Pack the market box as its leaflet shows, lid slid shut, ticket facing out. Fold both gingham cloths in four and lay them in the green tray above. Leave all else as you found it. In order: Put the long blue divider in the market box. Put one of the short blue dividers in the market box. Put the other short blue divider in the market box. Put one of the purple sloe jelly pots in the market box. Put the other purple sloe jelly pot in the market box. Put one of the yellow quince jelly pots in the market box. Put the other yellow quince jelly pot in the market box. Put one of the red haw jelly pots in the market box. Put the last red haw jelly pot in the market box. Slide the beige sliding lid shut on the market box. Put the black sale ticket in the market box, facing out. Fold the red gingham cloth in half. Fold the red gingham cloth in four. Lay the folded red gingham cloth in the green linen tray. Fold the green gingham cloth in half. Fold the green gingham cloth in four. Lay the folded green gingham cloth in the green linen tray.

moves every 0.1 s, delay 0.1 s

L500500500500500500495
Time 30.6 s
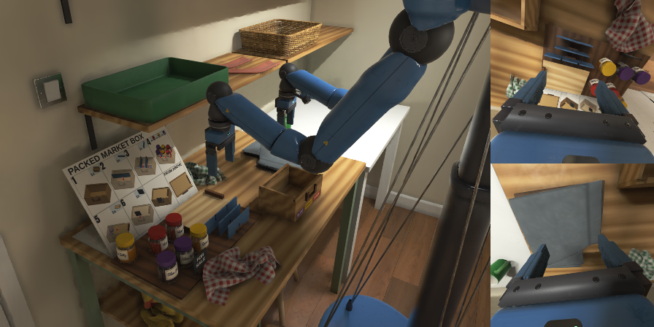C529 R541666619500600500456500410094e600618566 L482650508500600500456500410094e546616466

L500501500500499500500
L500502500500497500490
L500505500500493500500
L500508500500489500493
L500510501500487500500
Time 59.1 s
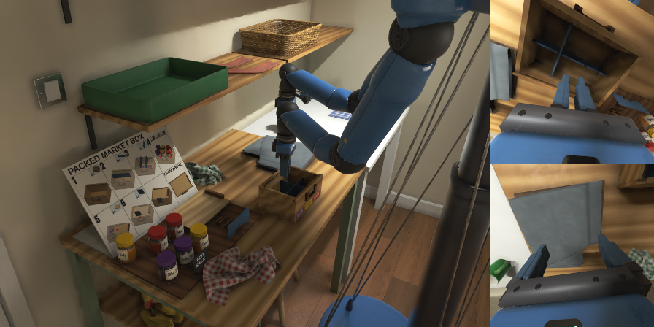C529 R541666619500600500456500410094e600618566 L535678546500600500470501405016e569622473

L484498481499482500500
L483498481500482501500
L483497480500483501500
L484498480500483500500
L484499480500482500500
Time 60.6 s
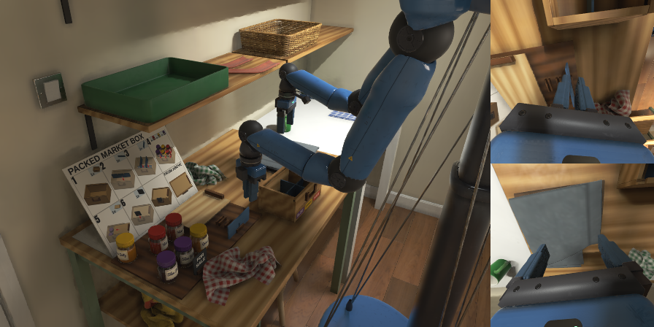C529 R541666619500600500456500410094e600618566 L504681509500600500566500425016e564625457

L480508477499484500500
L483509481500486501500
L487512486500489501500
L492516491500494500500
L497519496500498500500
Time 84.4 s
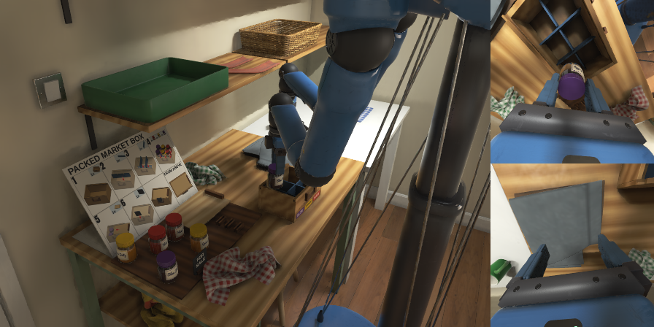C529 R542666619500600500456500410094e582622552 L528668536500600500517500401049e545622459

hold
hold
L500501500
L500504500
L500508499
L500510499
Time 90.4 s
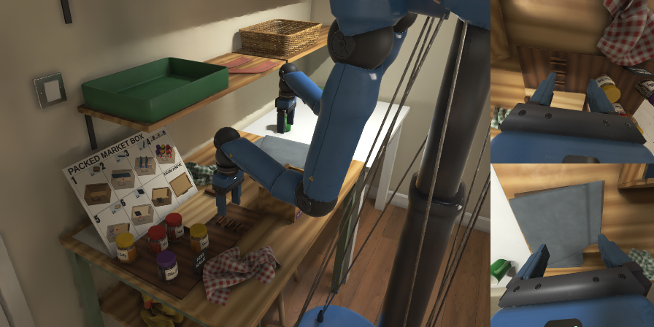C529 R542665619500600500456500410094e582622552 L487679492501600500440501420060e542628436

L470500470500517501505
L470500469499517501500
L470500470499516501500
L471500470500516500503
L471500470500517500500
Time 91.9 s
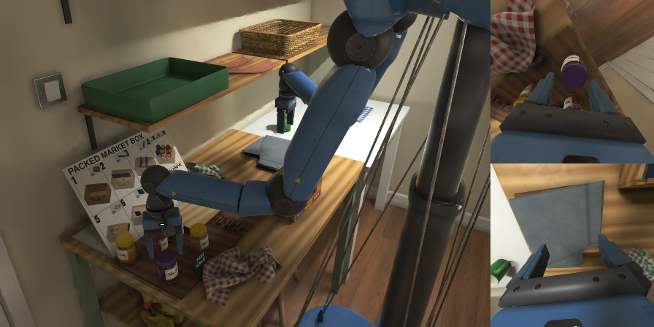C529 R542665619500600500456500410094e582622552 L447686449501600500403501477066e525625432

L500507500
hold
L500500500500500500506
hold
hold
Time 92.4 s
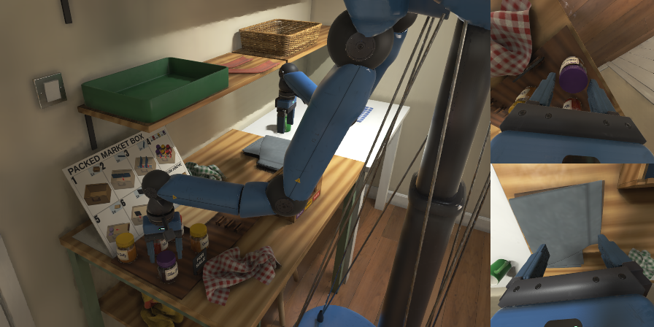C529 R542666619500600500456500410094e582622552 L447688449500600500403500477062e525625432

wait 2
L500500500500500500460
L500500500500500500460
L501500500500500500460
L501500500500500500490
L501500500500500500490
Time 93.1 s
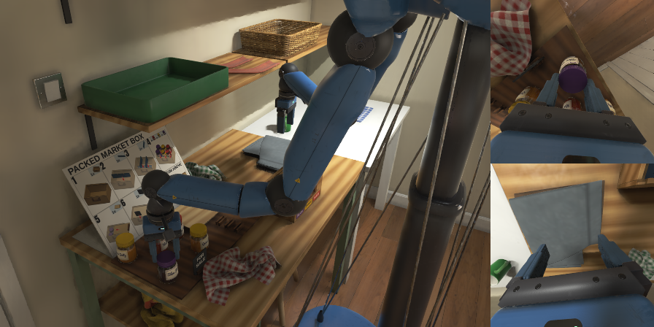C529 R541666619500600500456500410094e582622552 L447688449500600500403500477049e525625432

L500500500500500500490
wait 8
L500501500
hold
hold
L500497500
L500493500
L500484500
L502476500
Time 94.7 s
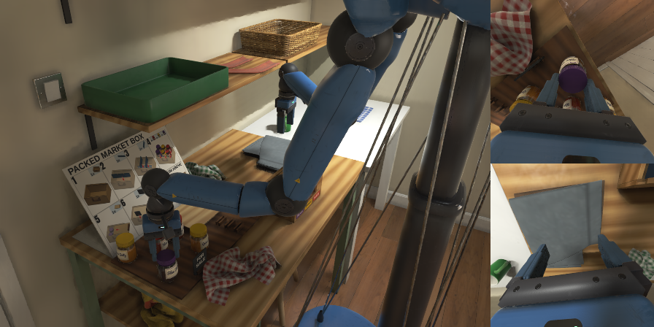C529 R541666619500600500456500410094e582622552 L447687449500600500403500477049e525625432

L503470501
L504467502
L507469504
L511473509
L518481516
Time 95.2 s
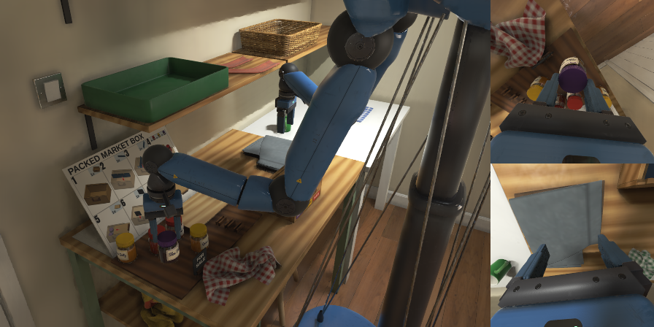C529 R542665619500600500456500410094e582622552 L450670451500600500403500477049e526625432

L523489522500501500500
L527494526
L529497528501501500500
L529498529501502499500
L529498529500502499500
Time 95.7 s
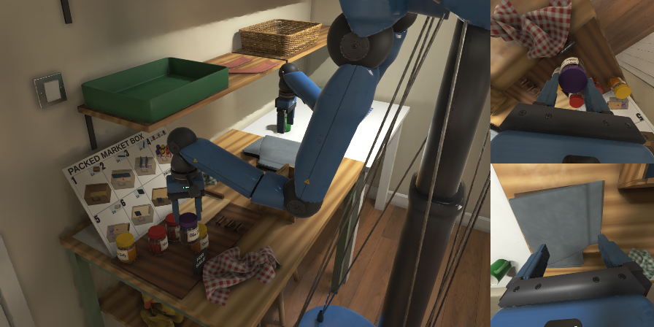C529 R542666619500600500456500410094e582622552 L465666466500600500402500479049e535627434

L529498529
L529498529500501500500
L529497529
L529497528501502500500
L529498528
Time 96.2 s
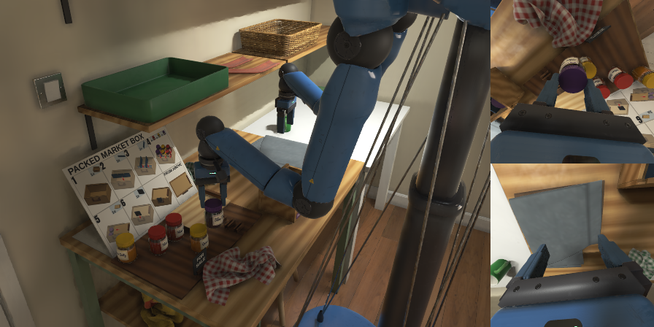C529 R541666619500600500456500410094e582622552 L479665481499600499402499481049e540628434

L530498528500501499500
L531498528500501499500
L531498527
L532498525
L533498524
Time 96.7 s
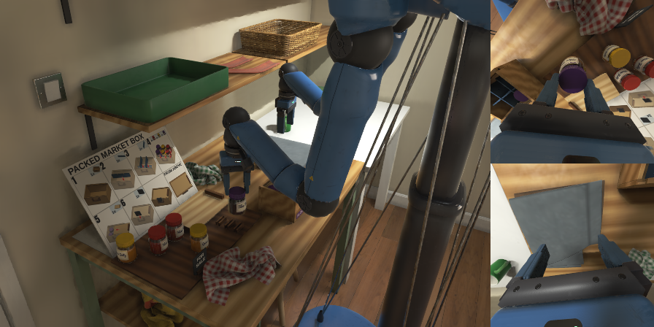C529 R541666619500600500456500410094e582622552 L496664496500600500402500483049e544628436

L533499524
L533499524
L533498525
L533498525
L533498524
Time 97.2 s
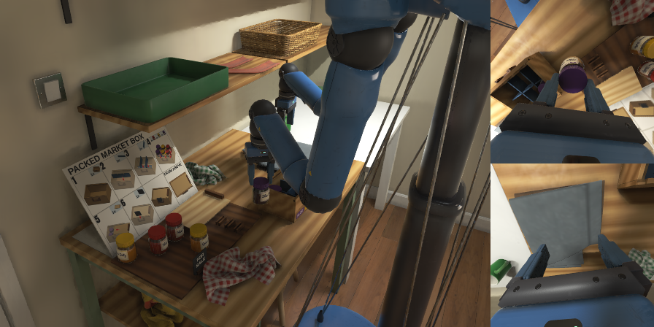C529 R542665619500600500456500410094e582622552 L514664510500600500402500483049e546628439

L533499524
L533498525
L533499523
L530500521
L525503518
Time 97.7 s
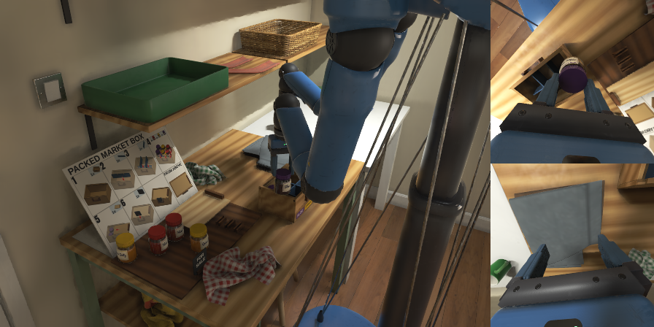C529 R542666619500600500456500410094e582622552 L533664523500600500402500483049e547626447

L517507513
L509510507
L504509502
L501506500
hold
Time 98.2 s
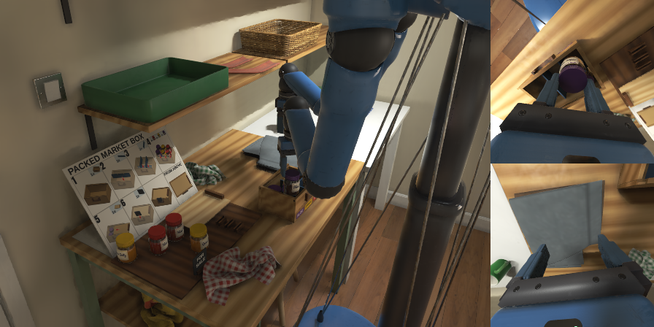C529 R542666619500600500456500410094e582622552 L539668528500600500402500483049e549626451

L500500500
hold
L500499500
hold
L500501500
L500503500
L500506499
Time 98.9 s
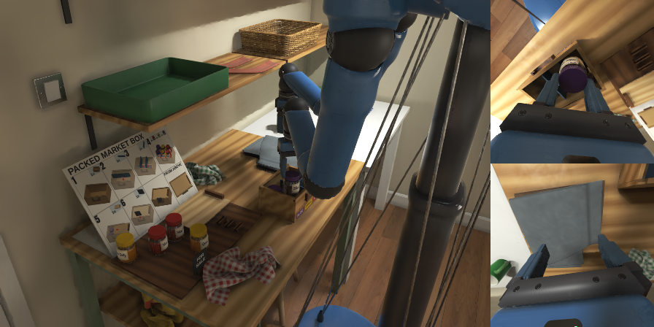C529 R542666619500600500456500410094e582622552 L539669529500600500402500483049e549626451

L500509499
L500511499
L500512499
L500513499
L500513499
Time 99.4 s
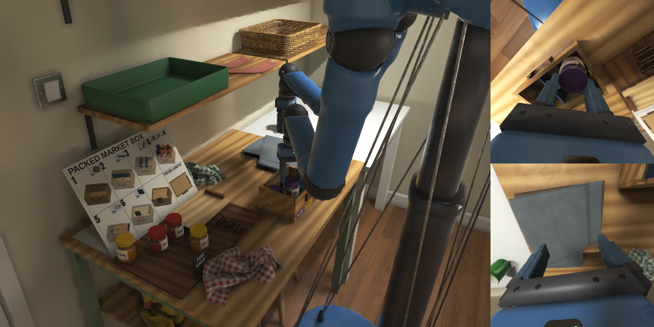C529 R542666619500600500456500410094e582622552 L539675528500600500402500483049e549626450

L500513500
L500513500
L500512500
L500511499
L501511499
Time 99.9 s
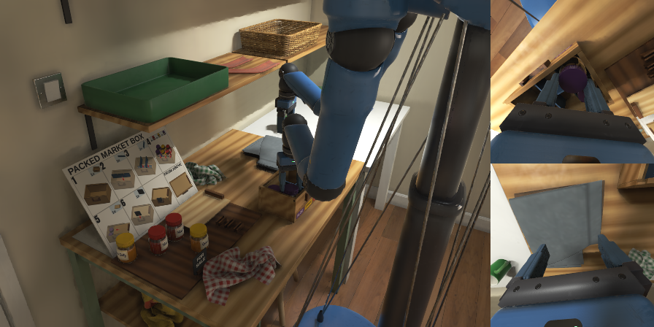C529 R542666619500600500456500410094e582622552 L539683528500600500402500483049e549626449

L501510500
L500508500
L500506500
L500504500
L500502500
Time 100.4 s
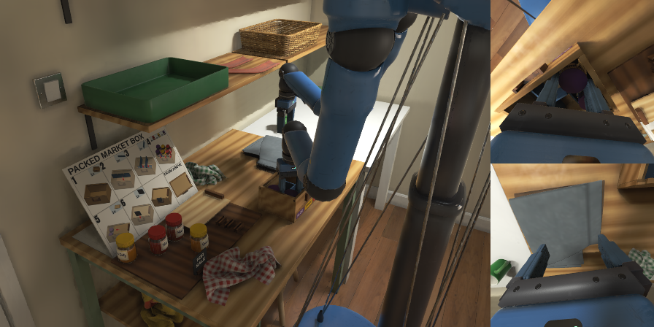C529 R542666619500600500456500410094e582622552 L539688528500600500402500483049e549626449

hold
hold
L500500500500500500514
L500500500500500500505
hold
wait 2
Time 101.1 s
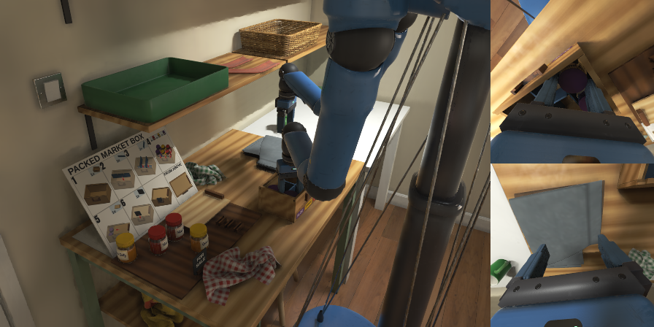C529 R542666619500600500456500410094e582622552 L539689528500600500402500483058e549626449

hold
hold
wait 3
L500498499
L500496499
L500492500
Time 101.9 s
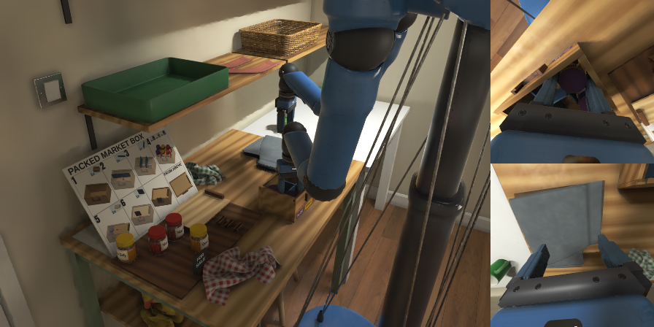C529 R542666619500600500456500410094e582622552 L539688528500600500402500483054e549626449

L500487500
L500484500
L500483500
L500485500
L500489500
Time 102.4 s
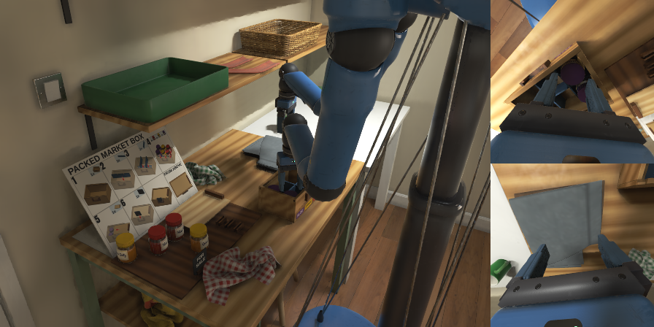C529 R542666619500600500456500410094e582622552 L539681528500600500402500483054e549626449

hold
hold
hold
L495499497500499500504
L488499493500497500500
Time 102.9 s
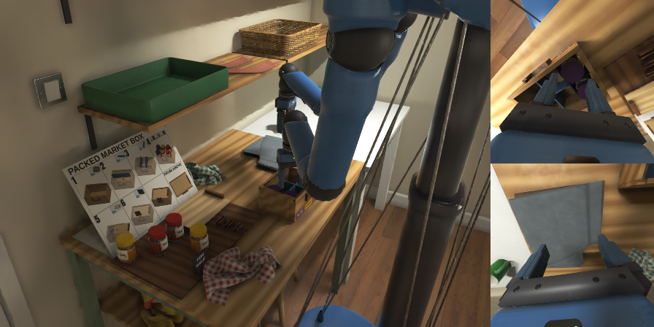C529 R542666619500600500456500410094e582622552 L539679528500600500402500483054e549626449

L479500487500495500500
L471501482500493500500
L466501479500492500500
L464500479500492500500
L464500479500491501500
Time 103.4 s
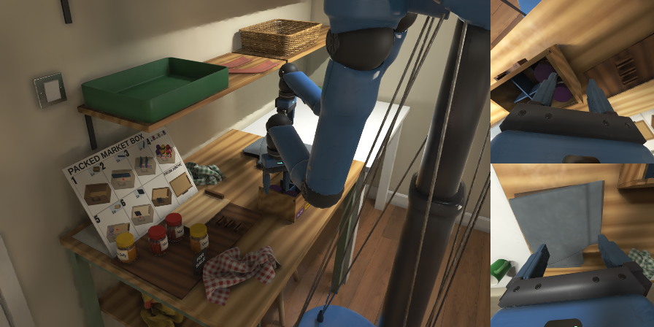C529 R542665619500600500456500410094e582622552 L522679518501600500405501469058e547627442

L464500478500491501505
L464500479500492501500
L464501479499492500503
L464501478499491500500
L464500478500491501500
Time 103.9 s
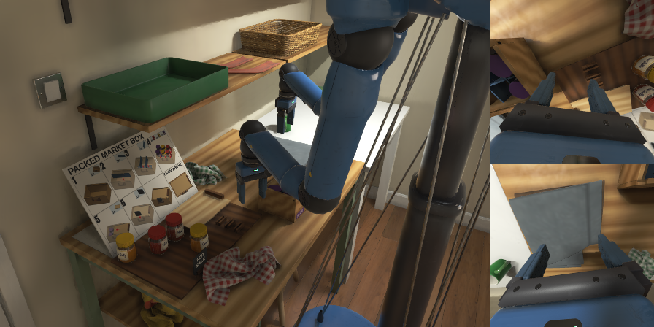C529 R542665619500600500456500410094e582622552 L504679507501600500410501455063e545628439

L464500479500491501500
L464500479500491500500
L464500479500492500500
L464500479499492501503
L464500479499491501500
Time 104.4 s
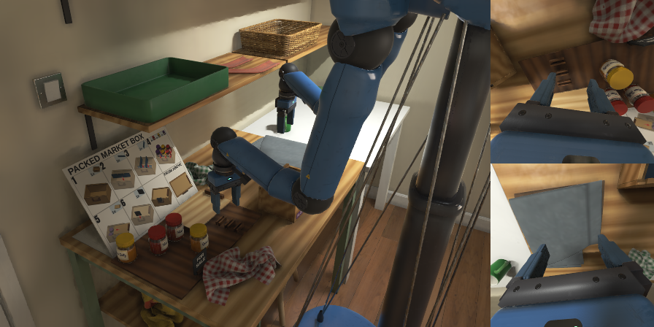C529 R542665619500600500456500410094e582622552 L484680495501600501419501441061e540628438

L465501478500492501500
L469503478500494501500
L474505479500495500500
L481508482
L488511486
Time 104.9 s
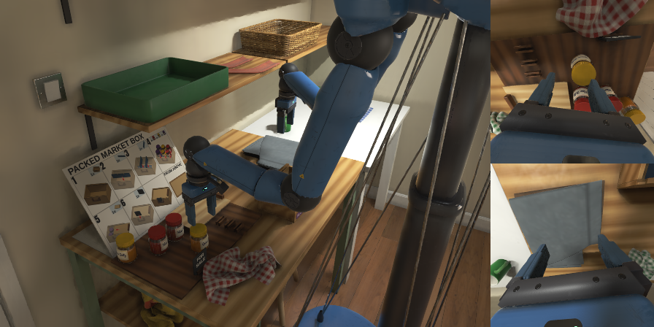C529 R542666619500600500456500410094e582622552 L467682483501600501427501431064e534626438

L494513491499500501503
L498514496
L499511499
L500506500
L500503500500500500495
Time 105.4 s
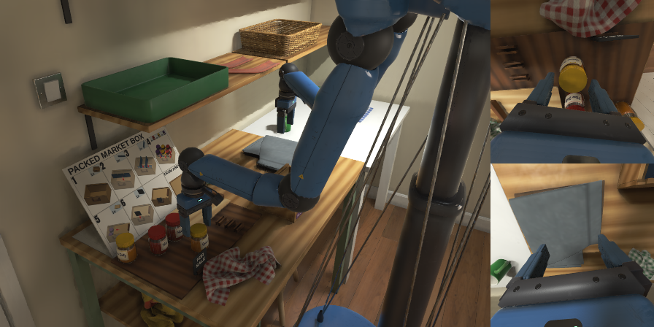C529 R542666619500600500456500410094e582622552 L465688479500600500427500431067e533626438

hold
hold
hold
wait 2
L500500500500500500460
L500500500500500500460
